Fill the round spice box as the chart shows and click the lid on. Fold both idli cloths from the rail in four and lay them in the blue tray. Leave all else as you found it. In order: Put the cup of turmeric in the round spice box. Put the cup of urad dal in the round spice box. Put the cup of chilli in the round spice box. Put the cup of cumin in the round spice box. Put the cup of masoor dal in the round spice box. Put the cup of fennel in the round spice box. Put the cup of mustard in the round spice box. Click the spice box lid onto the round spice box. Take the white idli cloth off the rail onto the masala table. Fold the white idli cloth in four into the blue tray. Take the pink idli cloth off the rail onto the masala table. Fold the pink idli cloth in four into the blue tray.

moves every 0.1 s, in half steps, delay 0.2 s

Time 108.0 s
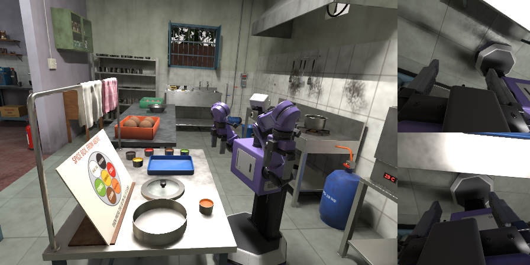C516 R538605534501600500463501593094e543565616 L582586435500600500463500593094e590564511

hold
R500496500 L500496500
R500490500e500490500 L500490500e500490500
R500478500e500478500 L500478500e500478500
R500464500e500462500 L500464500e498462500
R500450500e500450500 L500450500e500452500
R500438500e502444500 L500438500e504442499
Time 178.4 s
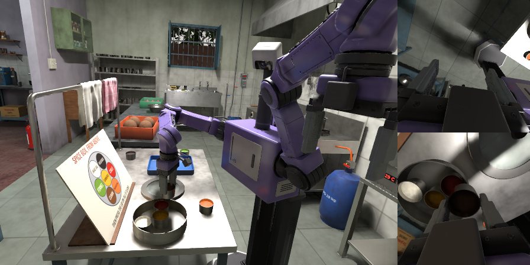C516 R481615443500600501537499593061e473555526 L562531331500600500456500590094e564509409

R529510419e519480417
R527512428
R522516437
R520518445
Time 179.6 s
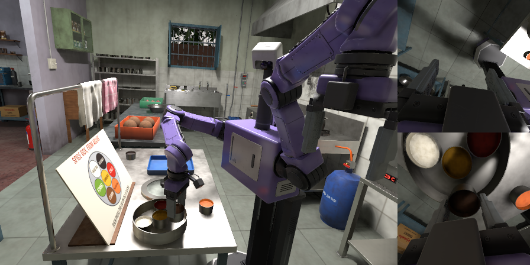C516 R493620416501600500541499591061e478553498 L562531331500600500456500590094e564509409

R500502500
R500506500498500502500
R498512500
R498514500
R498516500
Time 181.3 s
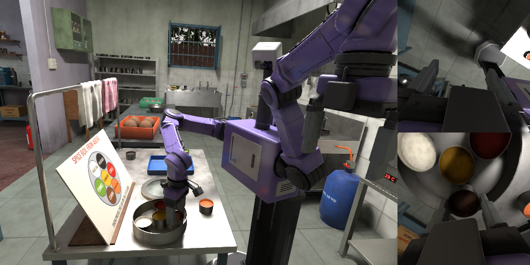C516 R492628416499600500541501591061e478557498 L562531331500600500456500590094e564509409

R500514500
R500514500
R500514500
R500514500
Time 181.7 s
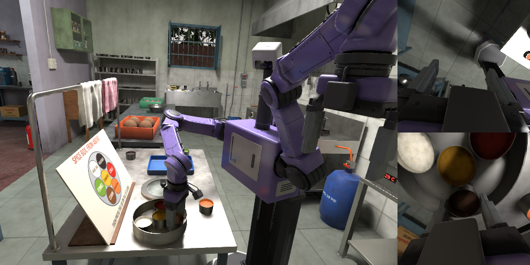C516 R492630416499600500541501591061e477558497 L562531331500600500456500590094e564509409

R500514500e498510500
Re498510500
R500506502
R500500500
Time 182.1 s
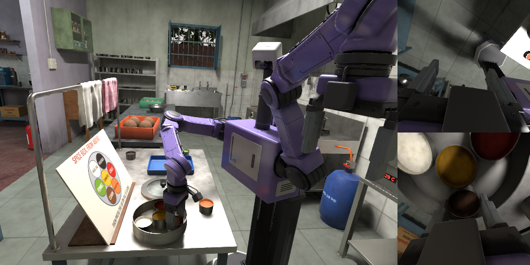C516 R492633416499600500541501591061e477559497 L562531331500600500456500590094e564509409

hold
hold
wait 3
R500500502500502500508
hold
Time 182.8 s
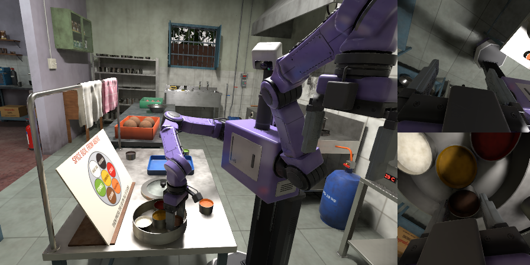C516 R492633416499600500541501591061e477560497 L562531331500600500456500590094e564509408

hold
hold
hold
hold
hold
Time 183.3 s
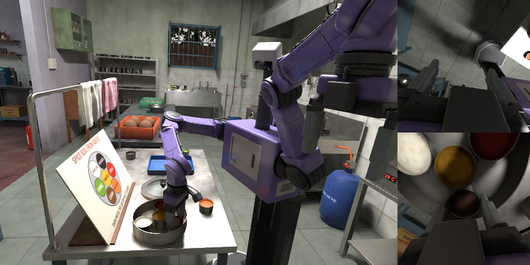C516 R492633416500600500541500591061e477560497 L562531331500600500456500590094e564509408

hold
R500496500
R500490500
R500482500
R502474500
R502468500
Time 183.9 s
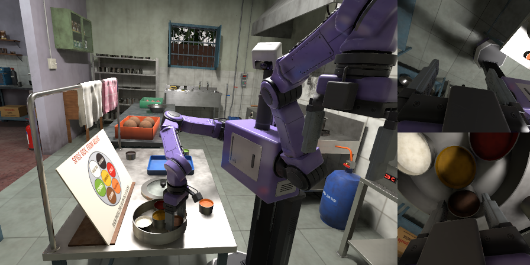C516 R492632416500600500541500591069e477560497 L562531331500600500456500590094e564509408

R502462500
R500466500
hold
hold
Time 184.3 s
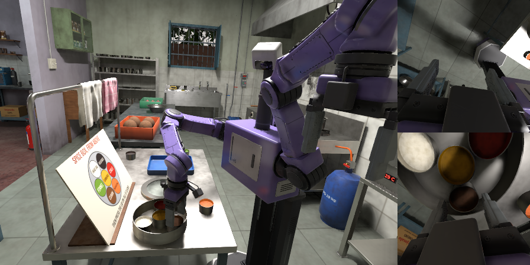C516 R492628416499600500541501591069e478557497 L562531331500600500456500590094e564509408

hold
hold
R510494512500492500503
R523488526500482500504
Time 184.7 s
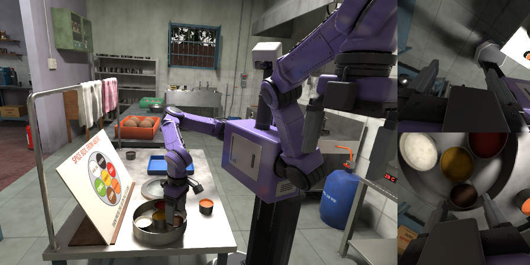C516 R492625416499600500541501591069e478555498 L562531331500600500456500590094e564509408

R539484543502470500500e490494532
R549484552502464500503
R553488555502460500500
R553494553502458500500
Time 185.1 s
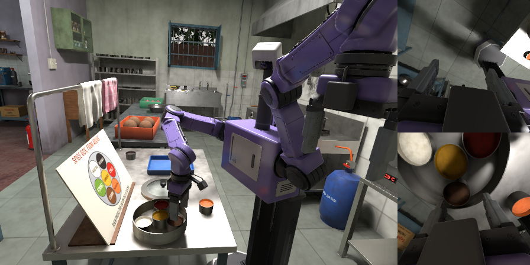C516 R496624420499600500532500595076e478554500 L562531331500600500456500590094e564509408

R551498551502458498500e490504532
R550498547502458498503e491506528
R547500546502458498500e491510526
R547500546500458500500e492508524
